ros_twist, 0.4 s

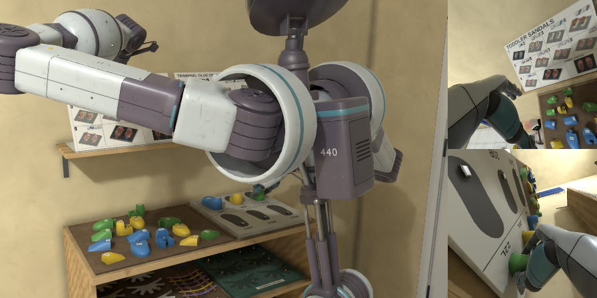R 609 -689 50, 63 -21 -75, 33 94 1, 23, tips 21 28 153, 22 86 154, 9 55 79. L 649 67 520, 0 0 -100, -100 0 0, 119, tips 22 14 152, 30 -130 154, 6 -130 154. Camera -486 877 688, 63 -75 -22, -77 -64 0

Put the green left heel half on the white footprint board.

right_twist: {linear: {x: 0.001, y: 0.000, z: -0.004}, angular: {x: 0.00, y: 0.00, z: 0.00}}
right_gripper: {position: 0.010}
right_thumb: {thumb_x: -0.007, thumb_y: -0.061, thumb_z: 0.015}
right_index: {index_x: -0.010, index_y: 0.061, index_z: 0.016}
right_middle: {middle_x: 0.000, middle_y: -0.002, middle_z: 0.000}
left_twist: {linear: {x: 0.000, y: 0.000, z: 0.000}, angular: {x: 0.00, y: 0.00, z: 0.00}}
left_gripper: {position: 0.119}
left_thumb: {thumb_x: 0.000, thumb_y: 0.000, thumb_z: 0.000}
left_index: {index_x: 0.000, index_y: 0.000, index_z: 0.000}
left_middle: {middle_x: 0.000, middle_y: 0.000, middle_z: 0.000}
